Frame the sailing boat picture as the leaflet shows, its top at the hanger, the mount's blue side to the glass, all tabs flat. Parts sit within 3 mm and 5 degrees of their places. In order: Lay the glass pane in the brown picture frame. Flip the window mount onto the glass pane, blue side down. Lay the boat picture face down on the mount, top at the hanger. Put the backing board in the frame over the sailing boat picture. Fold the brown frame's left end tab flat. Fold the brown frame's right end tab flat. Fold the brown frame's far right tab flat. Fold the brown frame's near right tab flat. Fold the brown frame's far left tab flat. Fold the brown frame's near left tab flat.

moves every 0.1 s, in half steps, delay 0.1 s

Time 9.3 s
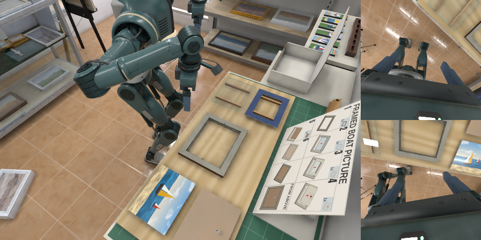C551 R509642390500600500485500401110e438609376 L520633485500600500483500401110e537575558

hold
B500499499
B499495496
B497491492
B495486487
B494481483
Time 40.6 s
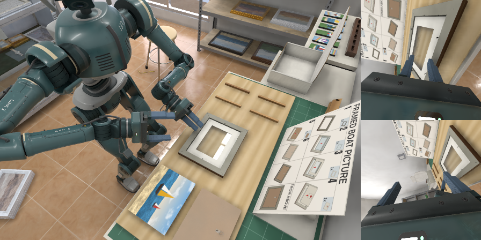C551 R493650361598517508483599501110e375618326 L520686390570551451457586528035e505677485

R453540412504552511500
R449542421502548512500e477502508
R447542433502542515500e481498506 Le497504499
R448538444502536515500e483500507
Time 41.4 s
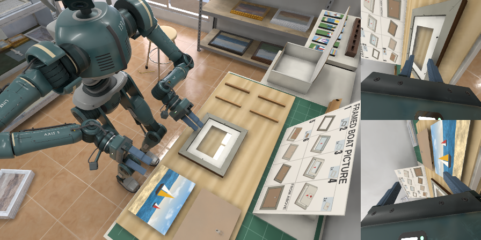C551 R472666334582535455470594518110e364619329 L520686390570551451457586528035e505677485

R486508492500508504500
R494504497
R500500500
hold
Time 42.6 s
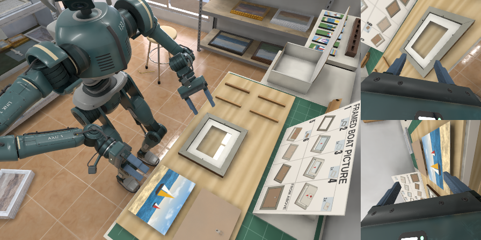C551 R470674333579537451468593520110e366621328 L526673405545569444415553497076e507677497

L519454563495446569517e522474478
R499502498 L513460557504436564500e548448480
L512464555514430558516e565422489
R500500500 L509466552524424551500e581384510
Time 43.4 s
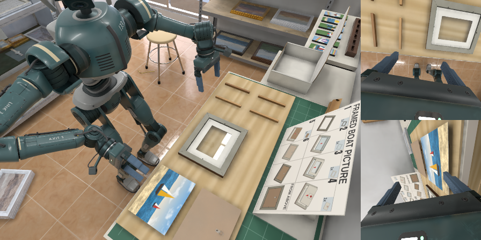C551 R470675333579537451469593520110e366622328 L531658428516598487440499420110e527646499

L498498505505490504500e505484504
L498500501
R500500500498502501500
hold
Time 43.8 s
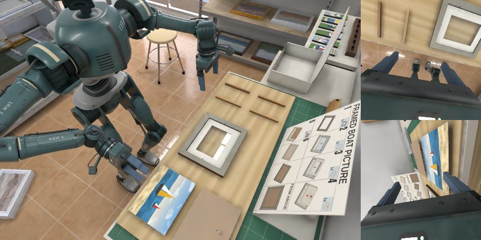C551 R470675333579537451469593520110e366622328 L531658429513599492447500415110e529640499

R500500500500500500500
hold
hold
hold
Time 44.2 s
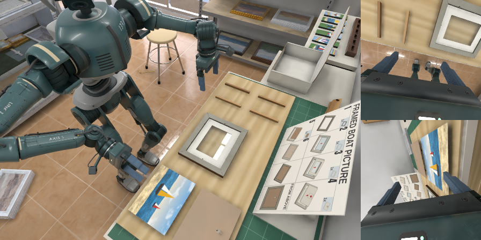C551 R470675332578537450468593520110e367622328 L531658429513599492447500415110e528640499

R499512498493500492500
R496526497489500484500e514526497 Le500500500
R495532498486500478500e519534496
R495530498487500480500e520536498
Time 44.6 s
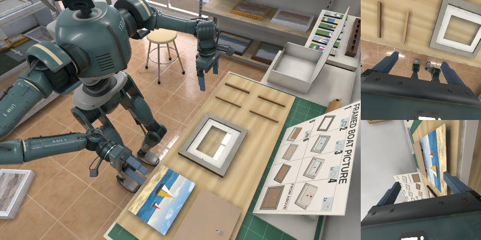C551 R469679332581528448476596515110e368624327 L531658429513599492447500415110e528640499

R500526500492500486500
R503522498
R510512492
R516508489
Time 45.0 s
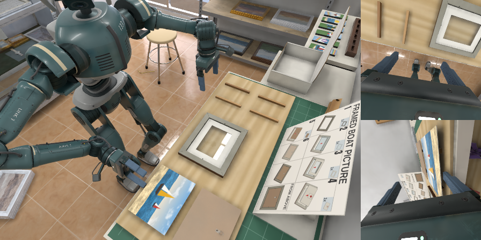C551 R469683332583518447484598510109e372630327 L531658429513599492447500415110e528640499

R524508482
R528508480
hold
R512508489
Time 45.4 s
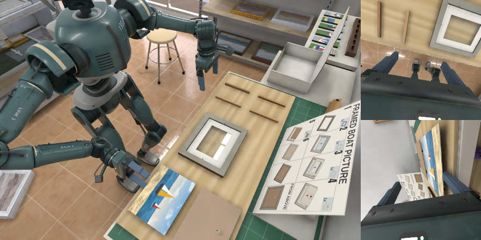C551 R472683331583520447483598511108e374629326 L530658430513599492447500415110e528640499

hold
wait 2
R510504492500500500460
R510502492501500502460
R507498496501500502460
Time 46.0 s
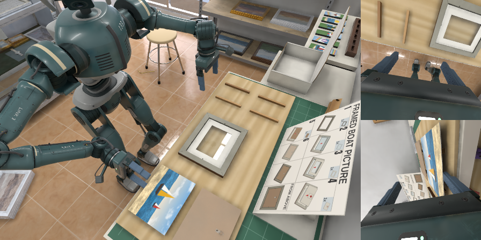C551 R472683330582521447482598511103e374629326 L531658430513599492447500415110e528640499

R498500501502500503460
R498502501503500505460
R500504500503500505460
R500504500503500505460
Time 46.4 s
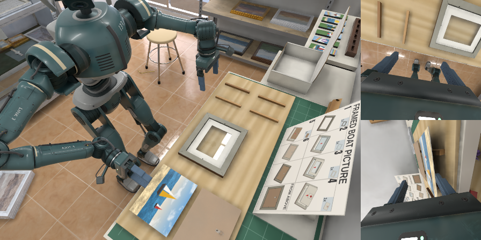C551 R473684330582524448479597513067e374629326 L531658429513599492447500415110e529640499

R500504500503500505460
R500502500505500504460
R500502500505500504460
R498504501503500505500
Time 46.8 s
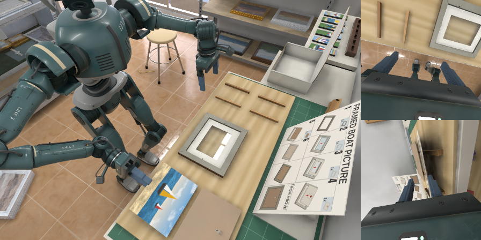C551 R473684330581529448476596515031e374628326 L531658429513599492447500415110e528640499

R498504501503500505500
hold
hold
hold
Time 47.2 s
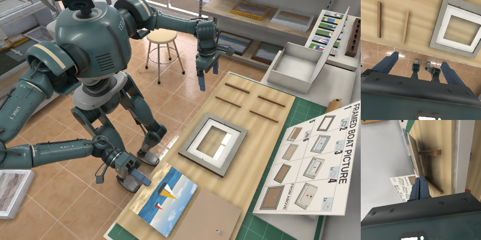C551 R473685330580532449473595517001e373628326 L531658429513599492447500415110e529640499

hold
R502488499499500498500
R502470499499500494500
R504450503504502486500
R507440508512506477500
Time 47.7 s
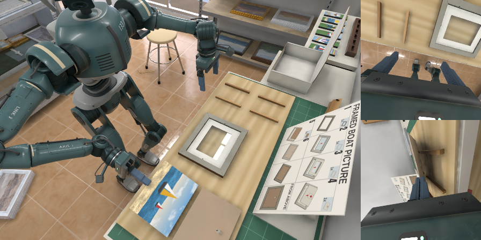C551 R473682329580531449474595517000e372627326 L531658429513599492447500415110e529640499

R513440516531512465500
R517446523548514455500
R522452527559516449500
R523456529562518447500e532504491
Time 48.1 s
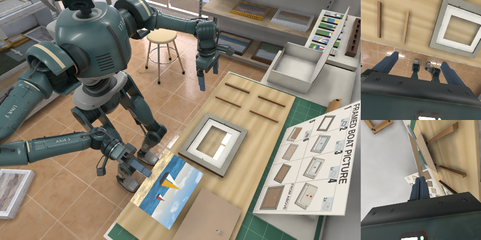C551 R476670332583522448499593538000e371626327 L531658429513599492447500415110e528640499

R528464535567516447500e545508491
R532472537567514447500
R535478542568514449500
R538482548568512449500
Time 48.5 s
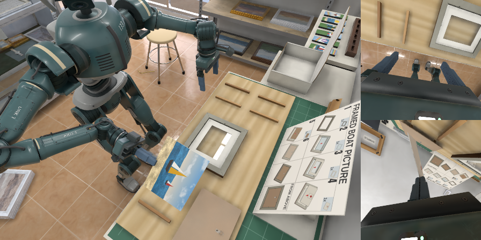C551 R481662339584515447535559573000e379629325 L531658429513599492447500415110e529640499

R540488551570512449500
R540494551571512451500e575540507
R541500553571512456500e575542511
R544504554572512457500e574548518
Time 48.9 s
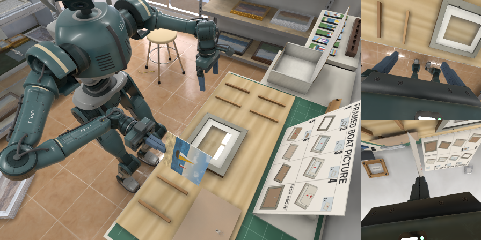C551 R489660350583512446554500584000e393636325 L531658429513599492447500415110e529640499

R545510555573512459500e572554526
R546514557576512460500
R545522560577514462500
R545528560575518463500
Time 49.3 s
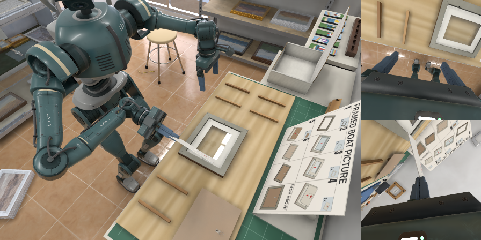C551 R499661361583516446552443563000e409647330 L531658429513599492447500415110e529640499

R547534561575518463500
R548538562575518465500e549568564
R546540562566516470500e544560567
R546538562555514476500e541552569
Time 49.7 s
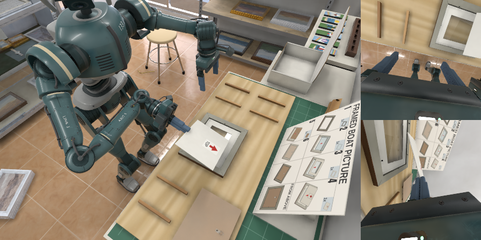C551 R509668374581524446537408514000e420663343 L531658429513599492447500415110e529640499

R544536558536510487500e540538563
R541530553520504496500e539522554
R531522540
R520514528504500503500
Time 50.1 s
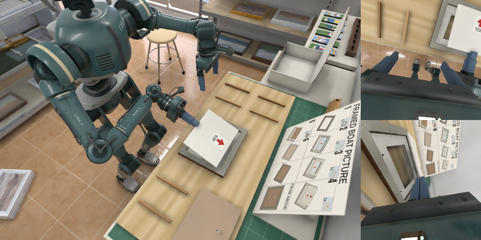C551 R518676386579531448526405484000e429671356 L531658429513599492447500415110e529640499

R510506513
R503502505
R500500500
hold
hold
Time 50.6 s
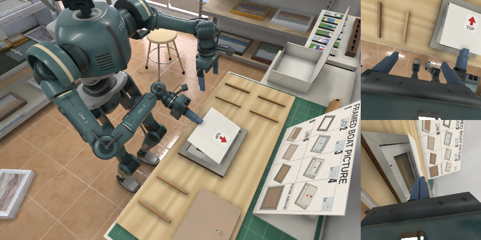C551 R521678390579533448527405482000e432672360 L531658429513599492447500415110e528640499

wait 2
R500506496500498500500
R498516492
R498524492500498500500
R501526497
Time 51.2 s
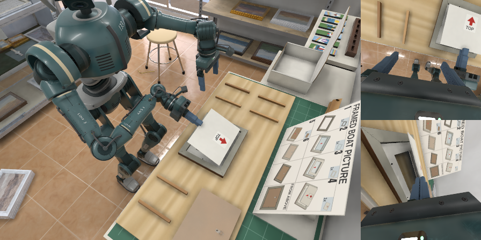C551 R520680389579533449528406482000e431672359 L531658429513599492447500415110e528640499

R503522498
R503514498
R503506498
R504504495500500500510
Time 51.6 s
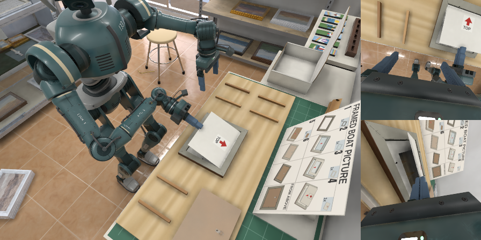C551 R521684388580533449528405483000e429673359 L531658429513599492447500415110e528640499

R503504498503500505500
R500504500505500509512
R498506501509500511500
R498508501509500511500
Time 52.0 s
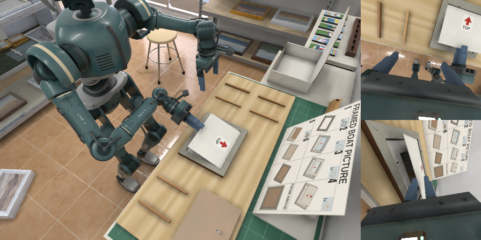C551 R521684388578537450532407481017e429673359 L531658429513599492447500415110e528640499

hold
R500502500
hold
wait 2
R500502500501500502503
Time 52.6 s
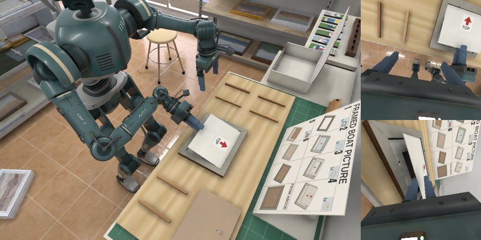C551 R521685388577542451535409478017e430673359 L531658429513599492447500415110e528640499

R500504500502500503511
R503506501504500507500
R503508501506500510506
R502508499508500510500
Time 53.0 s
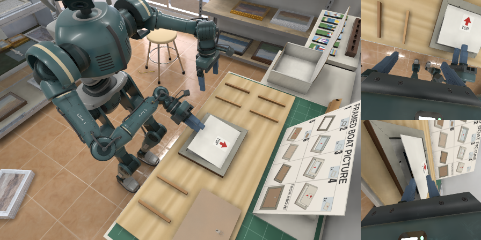C551 R521686388576545452538410476028e430673359 L531658429513599492447500415110e528640499

R502508499508500510500
hold
R498502501
R491500505
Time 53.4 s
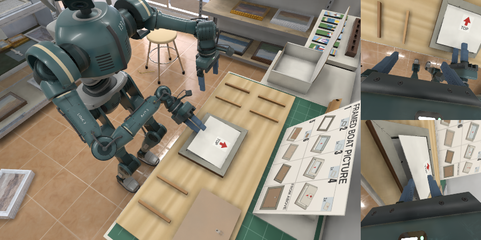C551 R522688388572551454543414472035e431673359 L531658429513599492447500415110e528640499

R487496510
R485492511
R485490511
R490494506
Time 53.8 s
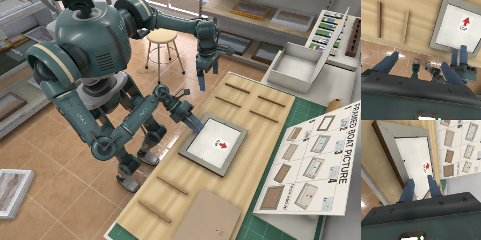C551 R520687389573551454543414472034e430673360 L531658429513599492447500415110e528640499

R495498503
hold
hold
R498482471499500498513e494484476
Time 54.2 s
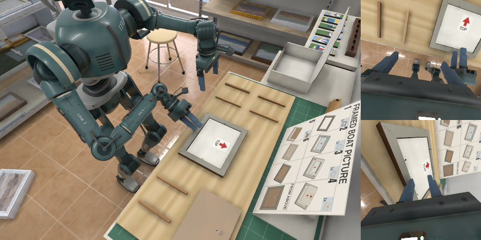C551 R518686390572551454543414472034e430674360 L531658429513599492447500415110e528640499

R494464437499500498525
R488454401498500497500
R487454382495500496528
R484460374495500496500
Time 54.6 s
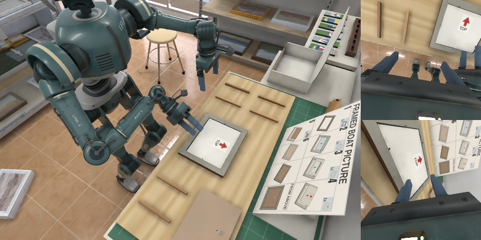C551 R517680379573550454542413473053e425669351 L531658429513599492447500415110e528640499

R484466372497500495523
R484474372496500493500
R482482373496500493517
R481492371496500493500e425458459
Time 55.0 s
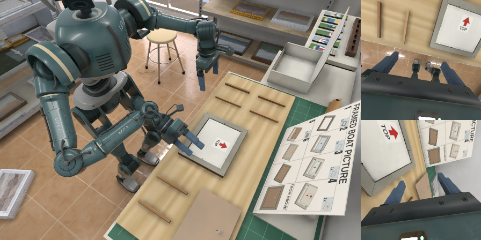C551 R514673352575546452539411476085e410661338 L531658429513599492447500415110e528640499

R479498372496500493516
R479506372496500493500
R478512379496500493500
R483518400497500495500
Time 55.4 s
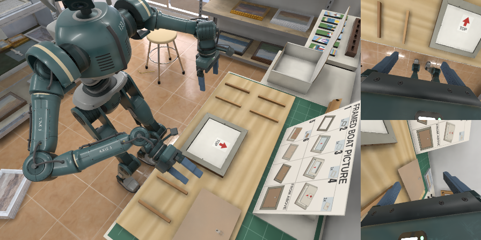C551 R510673325577541451535409478110e395653331 L531658429513599492447500415110e529640499

R486522425496500497500
R491516459
R497506486499500498500
hold
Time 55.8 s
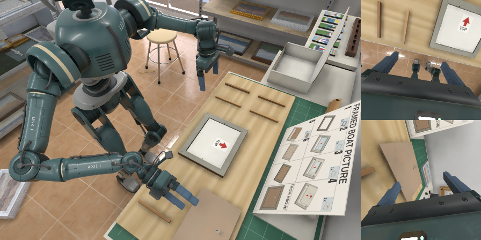C551 R507677308578538451532407480110e389651330 L531658429513599492447500415110e529640499

hold
hold
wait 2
R500510500495500491500
R498520501489500484500
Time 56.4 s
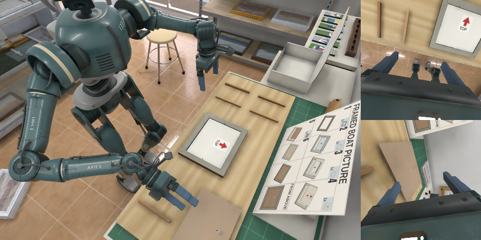C551 R507676308579537451532407480110e388651330 L531658429513599492447500415110e529640499

R497530502486502478500
R497526502486502478500
R499526503
R502520499497500495500
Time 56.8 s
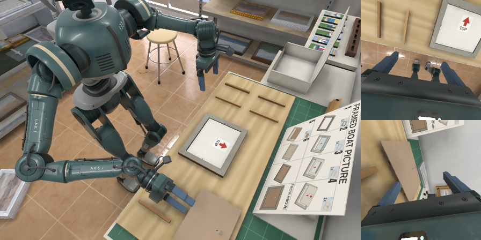C551 R506681308582522447518402488110e386660335 L531658429513599492447500415110e529640499

R510510492
R516510489
R523510485
R522510486
